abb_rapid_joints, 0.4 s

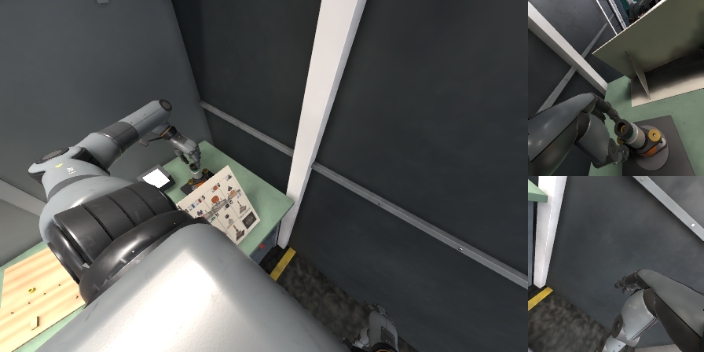R joints -48 17 -27 123 -22 -39 30, 288 -200 833, 0 1 -100, 100 0 0, 96, tips 17 -13 122, 29 106 123, 6 107 125, -18 107 121. L joints -21 72 17 71 114 -85 -98, 311 633 971, 0 0 -100, -44 90 1, 23, tips 17 -20 124, 26 -77 125, 6 -44 75, -13 -40 67. Torso joints 796. Base. Head 40 52. Camera 110 48 1544, 47 40 -78, 64 -77 0
T_ROB_R: MoveAbsJ [-47.8,16.8,-27.3,122.9,-21.5,-38.8,29.5], vmax, fine, tool0;
T_ROB_R: g_MoveTo 96.0;
T_ROB_R: Set_thumb [16.8,-12.8,121.9];
T_ROB_R: Set_index [29.1,106.0,123.5];
T_ROB_R: Set_middle [5.6,107.1,124.6];
T_ROB_R: Set_ring [-18.0,106.9,121.1];
T_ROB_L: MoveAbsJ [-21.5,72.4,16.9,71.0,113.6,-84.9,-98.3], vmax, fine, tool0;
T_ROB_L: g_MoveTo 23.5;
T_ROB_L: Set_thumb [16.6,-20.3,123.7];
T_ROB_L: Set_index [26.3,-76.9,125.4];
T_ROB_L: Set_middle [5.6,-43.5,75.0];
T_ROB_L: Set_ring [-13.1,-40.0,66.5];
Set_torso [796.1];
Set_base [0.0,0.0,0.0];
Set_head [40.0,51.6];

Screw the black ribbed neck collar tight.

T_ROB_R: MoveAbsJ [-47.8,16.6,-27.4,122.9,-21.8,-38.9,29.5], vmax, fine, tool0;
T_ROB_R: Set_thumb [16.8,-12.7,121.9];
T_ROB_R: Set_index [29.1,105.9,123.5];
T_ROB_R: Set_middle [5.6,107.0,124.6];
T_ROB_R: Set_ring [-18.0,106.8,121.1];
T_ROB_L: MoveAbsJ [-25.5,72.0,19.5,72.7,114.1,-84.9,-99.0], vmax, fine, tool0;
T_ROB_L: g_MoveTo 19.0;
T_ROB_L: Set_thumb [16.7,-20.1,123.7];
T_ROB_L: Set_index [25.3,-68.0,124.3];
T_ROB_L: Set_middle [5.6,-43.4,74.4];
T_ROB_L: Set_ring [-13.3,-40.0,66.6];
Set_base [-0.1,0.0,0.0];
